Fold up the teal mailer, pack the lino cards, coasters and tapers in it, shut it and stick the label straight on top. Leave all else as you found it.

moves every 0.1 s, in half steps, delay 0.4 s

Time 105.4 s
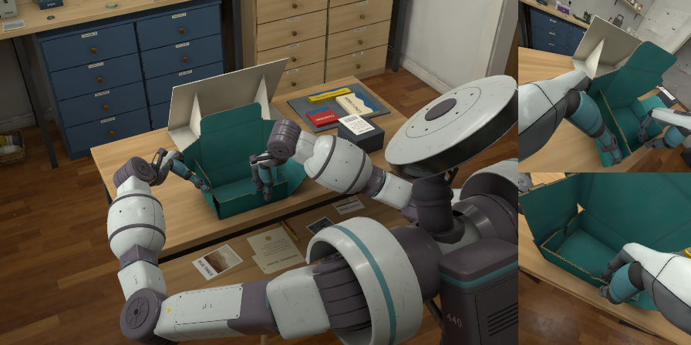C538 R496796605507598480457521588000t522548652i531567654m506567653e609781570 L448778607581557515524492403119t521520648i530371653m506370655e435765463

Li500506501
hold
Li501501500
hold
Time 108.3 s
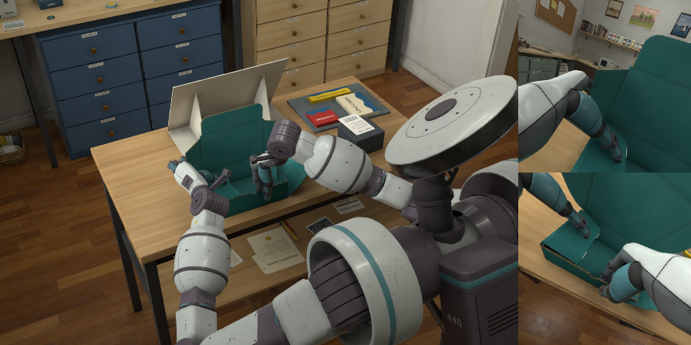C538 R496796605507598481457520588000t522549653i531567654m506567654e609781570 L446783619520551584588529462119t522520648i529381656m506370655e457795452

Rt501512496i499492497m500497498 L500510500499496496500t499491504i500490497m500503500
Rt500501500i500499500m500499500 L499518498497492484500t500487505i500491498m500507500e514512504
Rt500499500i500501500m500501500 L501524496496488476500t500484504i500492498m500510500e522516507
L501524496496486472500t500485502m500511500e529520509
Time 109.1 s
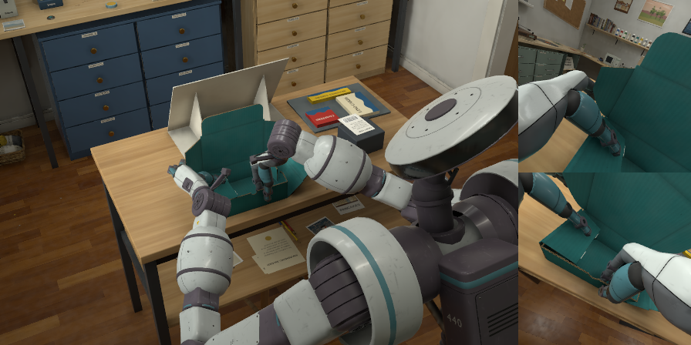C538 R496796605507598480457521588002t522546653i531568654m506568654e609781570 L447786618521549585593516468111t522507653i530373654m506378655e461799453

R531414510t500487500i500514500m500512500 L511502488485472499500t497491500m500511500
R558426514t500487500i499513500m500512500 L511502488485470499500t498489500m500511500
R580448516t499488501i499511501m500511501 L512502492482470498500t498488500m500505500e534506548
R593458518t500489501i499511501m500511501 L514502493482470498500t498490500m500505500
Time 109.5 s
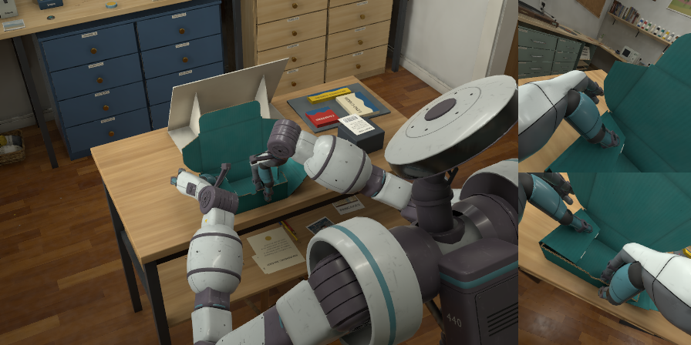C538 R497793605507598480457521588008t522544653i531571654m506572654e608779572 L447789616513552584598503483095t524498653i530373655m506392655e469803458

R583468519503494503500i500507500 L513498493483470500500t498490500m500504500
R558476515509486507500t500496500i500504500e574496506 L513500493483472500500t498499500i500502501m500502500
R536482513515480512500 L511500494482472498500t499490499i500510502m500504499
R526484514518476515500 L511500496484470497500t499480497i500517503m500508498
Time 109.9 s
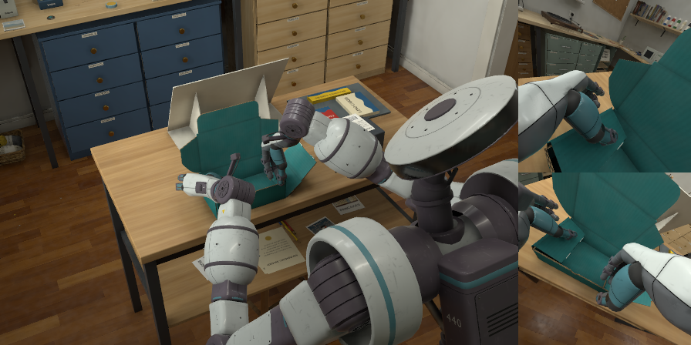C538 R510778608506598481457520588038t521529653i530588655m506587654e618776575 L449789613497561579600499504078t524487653i530373655m506403655e477805467

R524490513519474517500 L514500497482470498500t499476496i500517503m500509498
R524488513519474517500 L516498498482470498500t499480496i500514501e526480561
R524486513519474517500 L520506502489478498500t499486497i500511499m501510499
R522488514519472519500 L524522507499488498500t499490497i500508498m501511498
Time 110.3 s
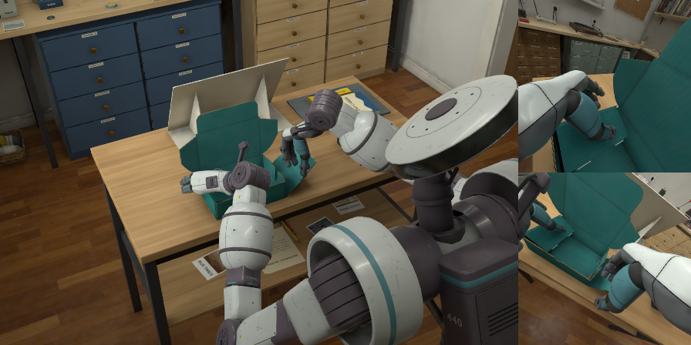C538 R521773612501599489447510584049t521523654i530593655m506593655e633776576 L451789610484569570597498524066t524480653i530380656m506407654e485804478

R523488511519474519500 L519532506503496501500t499491498i500505498m500512498
R524488513519474519500 L510526505498500511500t499493498m500511498
R524488515521474516500 L501520504492500520500t498495500i500503498m500513499
R523492517519474517500 L499520504488500521500t497500502i500500499m500511500
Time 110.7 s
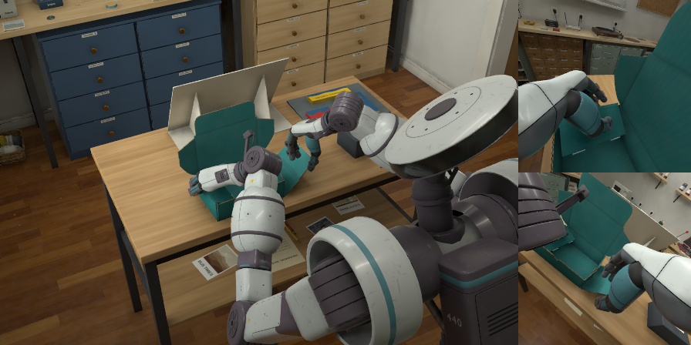C538 R525770615490599503431491572050t521523654i530593655m506593655e648777573 L454790610474575560591499542033t524459650i530399657m506413654e490802487

R528494526522478515500 L499520504488500521500t497504502i500497499m500508500
R541500543528484513500 L499518503488500521500t497506502i500494500m500505499
R548504557532490512500 L496518501489502523500t497506501i500495500m500504499e481496494
R552504562534492513500 L494516500491502522500t498504501i500496500e478494493
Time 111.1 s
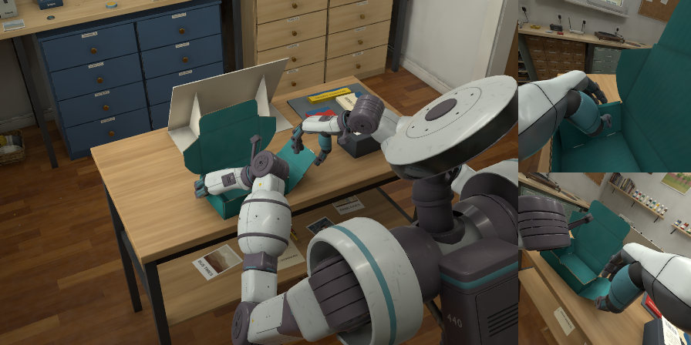C538 R530767618476596515421472554050t521523654i530593655m506593655e661778568 L455793610466574559590508542022t525454649i530404655m506420654e490803486

R551504560534492511500 L493514498493500517500t498503501i500497500m500502500
R551504560534492511500 Lt498502501
R538506548527494510500 Lt499502500i500498500
R519506525515498505500 L498502501498500501500
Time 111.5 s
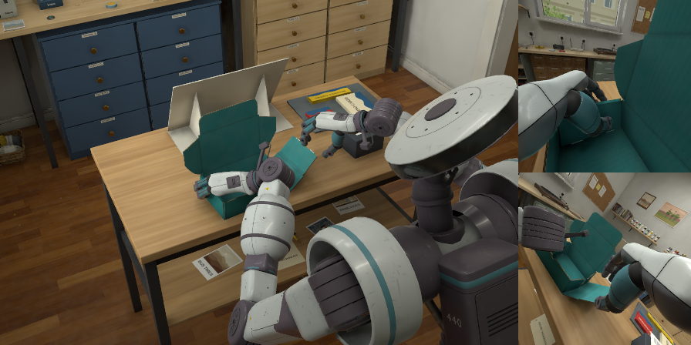C538 R538766629465589531419455537050t521523654i530593655m506593655e676777562 L454796610455572553588525540030t523462652i530398655m506424654e487802485

Lt499501500
Li500499500
Lt498501500
R500500500
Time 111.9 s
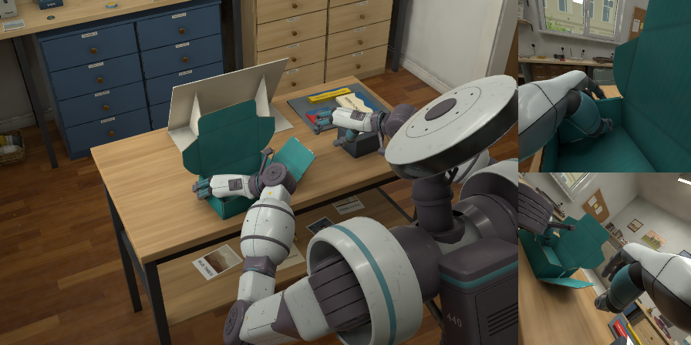C538 R547767640457577546421443522050t521523654i530593655m506593655e686774558 L454797609451570551586531540035t523465653i530396655m506425655e486802485

hold
R499500498
hold
hold
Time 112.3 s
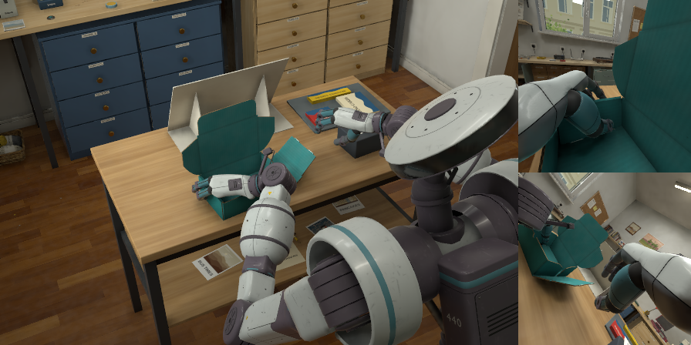C538 R547767640457577547421442522050t521523654i530593655m506593655e686775558 L453797609451571551586531540037t523467653i530395655m506425655e486802485

hold
Lt500489500i500511500m501512494
Li502506502
Li503514499
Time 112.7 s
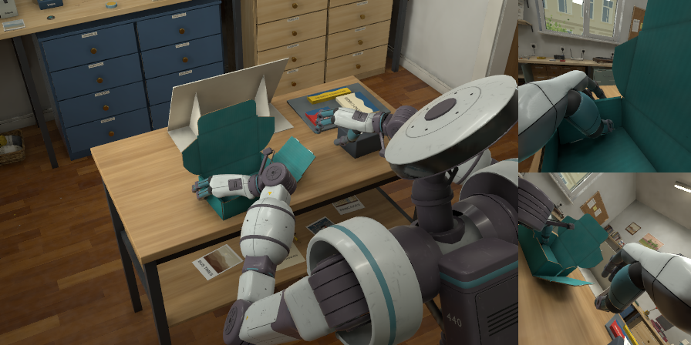C538 R547767640457577547421442522050t521523654i530593655m506593655e686775558 L454797609451571551586531540037t523467653i530395655m506425655e486802485

Lt499492499i502514498
Li501514498
Lt498493499i499513497
Li499513497
Li499513496
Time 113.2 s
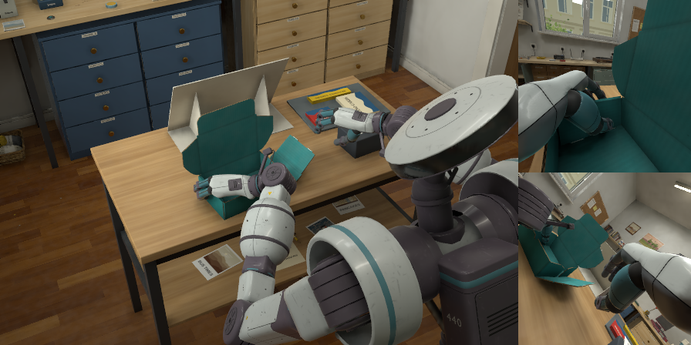C538 R547767640457577547421442522050t521523654i530593655m506593655e686775558 L453797609451571551586531540027t523464654i532406655m506427653e486802485

Li499513496
hold
Li499512496
hold
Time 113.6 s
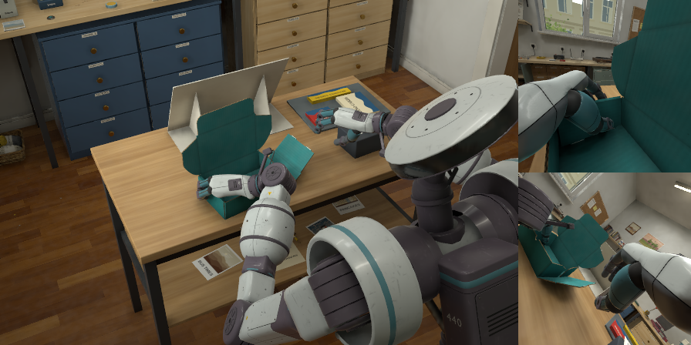C538 R547767640457577547421442522050t521523654i530593655m506593655e686775558 L453797609451571551586531540021t523465655i532419653m506428653e486802484

Lt499488497i498496502m499498501
Lt500479494i498502500m500501500
Lt501470490i498509498m500505498
Li499513496m501509496
Lt499480494i500512497
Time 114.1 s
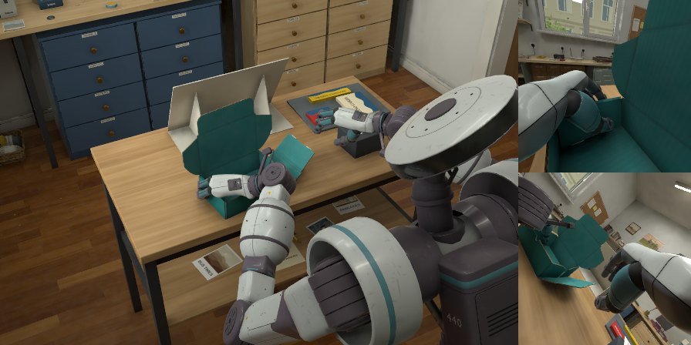C538 R547767640457577547421442522050t521523654i530593655m506593655e686775558 L453797609451571551586530540021t523466655i531420653m506428653e486802485

Lt500482494i500513496m500509496
Lt500488496i500508498m500507497
Lt500488496i500507498m500506498
hold
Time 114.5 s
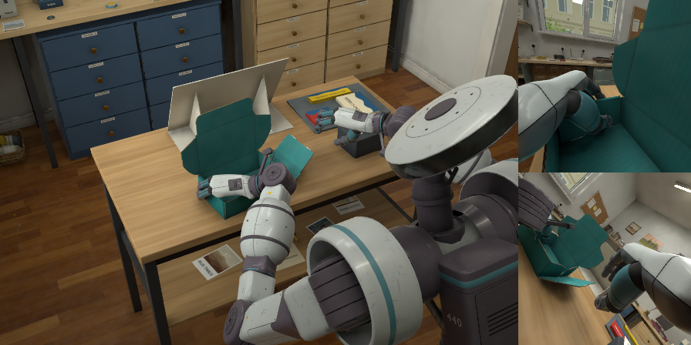C538 R547767640457577547421442522050t521523654i530593655m506593655e686775558 L453797609451571551586531540011t523455652i530420653m506428653e486802485

hold
Li499508498
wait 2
Lt502481494i501513495m501512493
Lt503480493
Li501512496
Lm500509496
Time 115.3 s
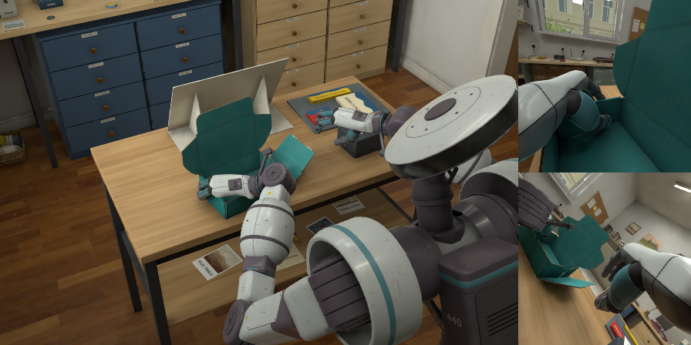C538 R547767640457577547421442522050t521523654i530593655m506593655e686775558 L453797609451571551586531540009t522455652i529422653m506430653e486802485

hold
Lt501482494i499510497
hold
hold
hold
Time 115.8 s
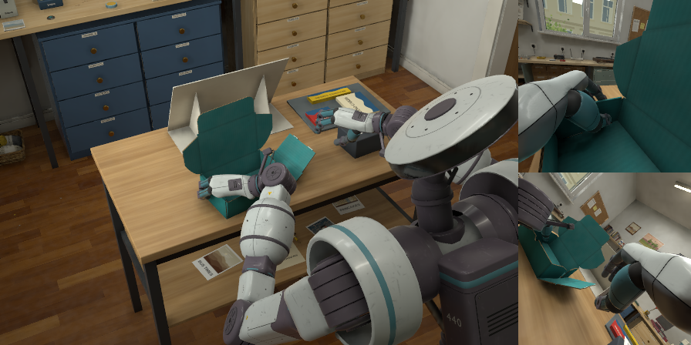C538 R547767640457577547421442522050t521523654i530593655m506593655e686775558 L453797609451571551586531540005t522453652i531424652m506433651e486802485

Lt499500500i499494502m500496503
Lt500492498i498499501m500498502
Lt501484495i499505499m500501500
Li499508498m500504498
Li500509497m500506497
Lm500507497
L500500500503500501500
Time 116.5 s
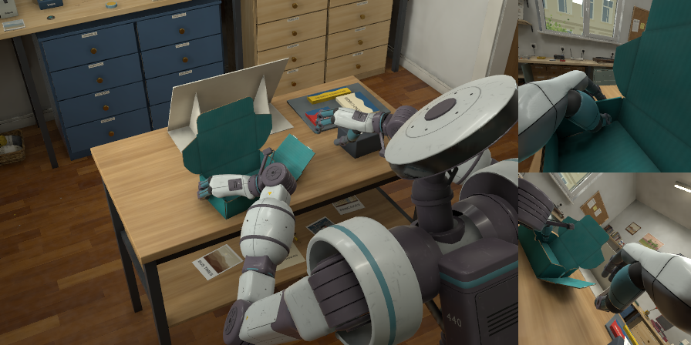C538 R547767640457577547421442522050t521523654i530593655m506593655e686775558 L453797610451571551586531540006t522451652i530422653m506430654e486802485

L501506497508500506500t500486495i500509497
L503514497516500509500t500487496i500508498
L502518495521500512500t500486495i500509498
L502520495521500512500t500484494i500511497m501507497
L501520497513500508500t499482493i499513496m501509496
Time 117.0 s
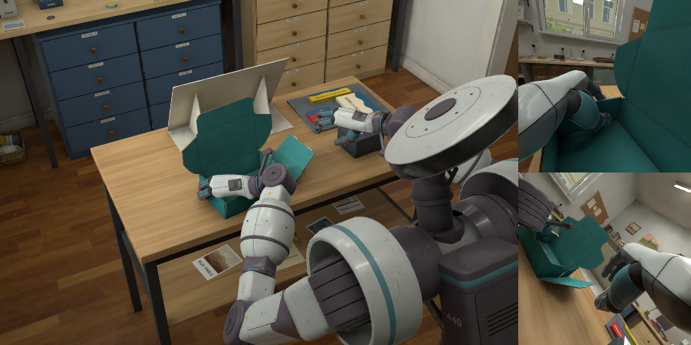C538 R547767640457577547421442522050t521523654i530593655m506593655e686775558 L453798609450569553586531541004t523451652i530422653m506430653e486802484

L500520500t498482492i499514495
L500522500
L500524500t500480491i500512496m500507497
hold
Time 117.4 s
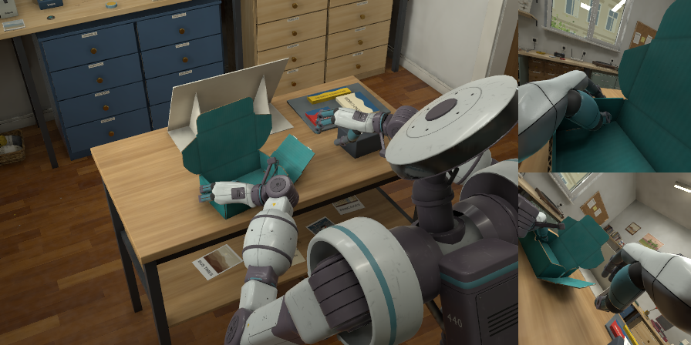C538 R547767640457577547421442522050t521523654i530593655m506593655e686775558 L454798609445557561583532545003t524450652i530422654m506430653e487805480

L498524501503500503500
L498524501
hold
hold
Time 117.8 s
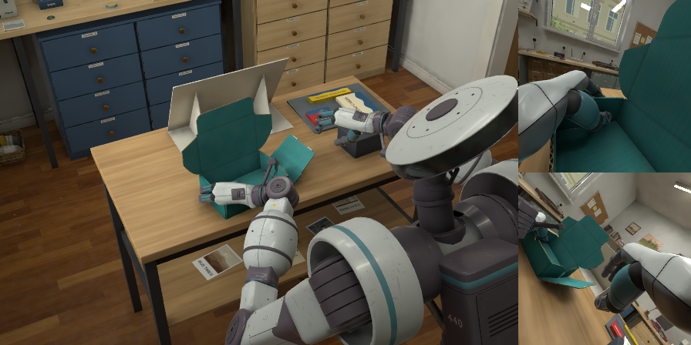C538 R547767640457577547421442522050t521523654i530593655m506593655e686775558 L454799609446558560584532545003t525449651i530422654m506430654e487805480

hold
L498526501
L498528501
R497502503 L498530501
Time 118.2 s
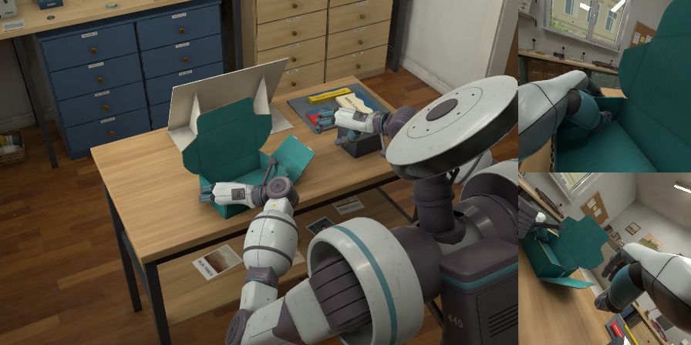C538 R547767640457577547421442522050t521523654i530593655m506593655e686775558 L454799609446559560584532544002t526448651i530422654m506430654e487805480

L498530501
L498530501
L498532501
hold
hold
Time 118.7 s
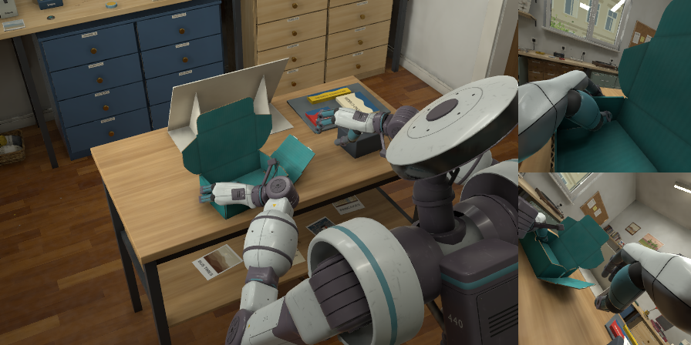C538 R547766640457577547421442522050t521523654i530593655m506593655e686775558 L454799609446559560584532544002t526448651i530422654m506429654e487805480

hold
L498532501
hold
hold
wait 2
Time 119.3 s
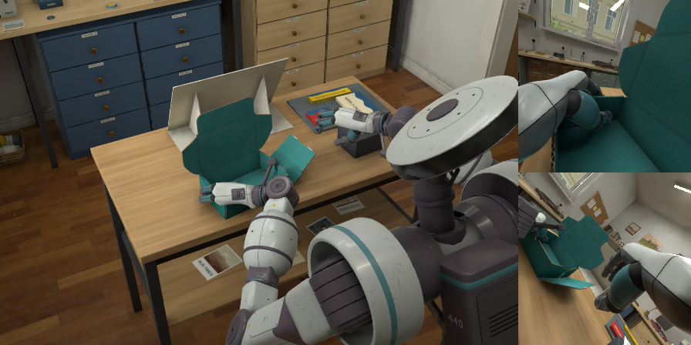C538 R547766640457577547421442522050t521523654i530593655m506593655e686775558 L454799609446560559584532544002t527448651i530422654m506429654e488805480

R496508508485498505500 L496518501
R494516513470498513500 L496504501
R495520515465500515500 L494502502508502506500
R495520510465500515500 L492502501
R497518510465500515500 L491504499508504504500
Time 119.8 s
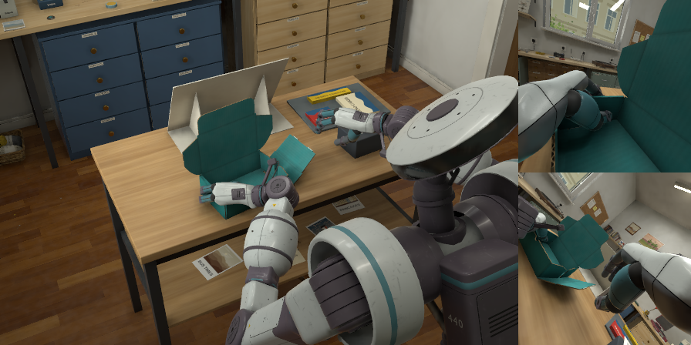C538 R547767639456577546421442522050t521523654i530593655m506593655e686774558 L454799609446560559584532544002t527448651i530422654m506429654e488805480

R497520510465500515500 L492506501505504502500
R497520510467500514500 L492506501503506503500
R498522511467500514500 L492506503503506503500
R495522510465500516500 L492506501504506501500
